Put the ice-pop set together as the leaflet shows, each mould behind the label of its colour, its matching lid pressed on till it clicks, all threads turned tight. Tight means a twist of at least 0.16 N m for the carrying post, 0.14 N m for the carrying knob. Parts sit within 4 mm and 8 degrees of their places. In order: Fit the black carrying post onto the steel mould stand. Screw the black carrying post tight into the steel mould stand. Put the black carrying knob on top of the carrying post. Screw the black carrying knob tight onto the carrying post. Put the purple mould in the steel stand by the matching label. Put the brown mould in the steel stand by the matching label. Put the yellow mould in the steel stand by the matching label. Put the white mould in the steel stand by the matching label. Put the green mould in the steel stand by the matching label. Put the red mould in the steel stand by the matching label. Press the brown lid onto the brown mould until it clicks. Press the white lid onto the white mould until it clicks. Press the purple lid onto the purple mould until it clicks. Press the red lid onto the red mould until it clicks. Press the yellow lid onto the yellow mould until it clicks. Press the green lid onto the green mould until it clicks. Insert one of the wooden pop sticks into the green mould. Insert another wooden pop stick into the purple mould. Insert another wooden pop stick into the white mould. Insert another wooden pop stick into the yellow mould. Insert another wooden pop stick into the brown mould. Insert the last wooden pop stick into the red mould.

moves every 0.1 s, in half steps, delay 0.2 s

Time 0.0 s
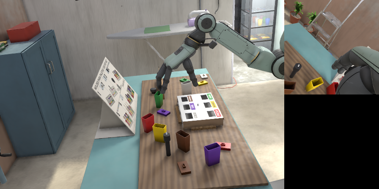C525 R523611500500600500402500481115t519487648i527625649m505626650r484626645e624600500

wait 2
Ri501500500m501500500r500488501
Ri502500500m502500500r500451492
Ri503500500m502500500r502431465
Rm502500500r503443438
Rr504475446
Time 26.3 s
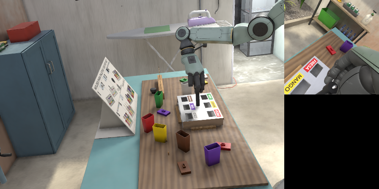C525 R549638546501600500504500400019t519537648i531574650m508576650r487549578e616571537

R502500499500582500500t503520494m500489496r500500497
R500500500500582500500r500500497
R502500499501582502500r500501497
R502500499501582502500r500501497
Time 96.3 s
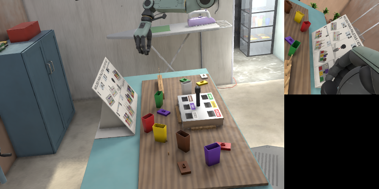C525 R491613640500600500444500417031t519530649i531580650m508580650r486552568e580548629

hold
hold
R512498483500496500500
R524496463500490500500
R536498442500486500500t502512497i500493498m500496499
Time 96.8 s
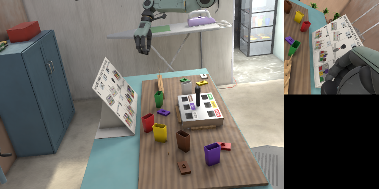C525 R491613640500600500444500417031t519530649i531580650m508580650r486552568e580547629

R544496427500482500500t502514497i499492498m500495499
R551498416500480500500t502516496i499491497
R556498413500480500500m499494498
R556500410499478498500
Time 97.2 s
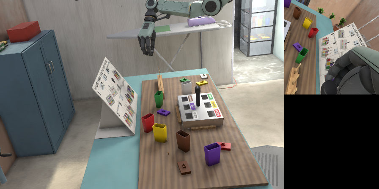C525 R499612628499600501453500412030t519531649i531580650m508580650r486552568e587559621

R556502410499478498500
R556504410499478498500
R556504410498478497500
R555504408498478497500
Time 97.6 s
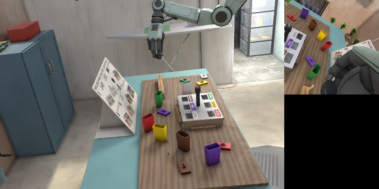C525 R511612609499600501467501406030t519531649i531580650m507579650r486552568e596571611

R554508410499478498500
R555510411499476498500
R555512411499478498500
R555516411499478498500
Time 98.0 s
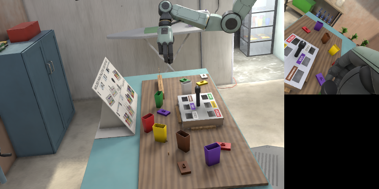C525 R523613589499600501483501401030t519531648i531580650m507579650r486552568e604578601

R555520411499478498500
R556520413499478498500
R555522414497480500500
R551522416497480500500
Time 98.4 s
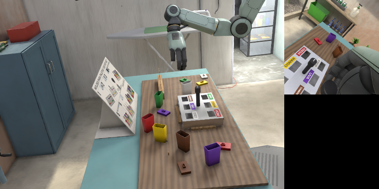C525 R535616570499600501500501400030t519531648i531580650m507579650r486552568e612583593

R550522421499480498500
R537522440499486498500
R521522466497492500500
R510516484497496500500
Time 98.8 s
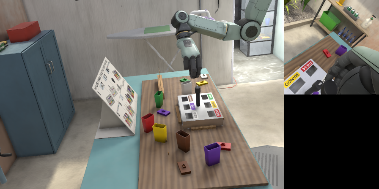C525 R547621551499600501516501401030t519531648i531580650m507579650r486552568e620586587

Rt502513497i499492498m500496499
Rt502510498m501497499
hold
R498500501
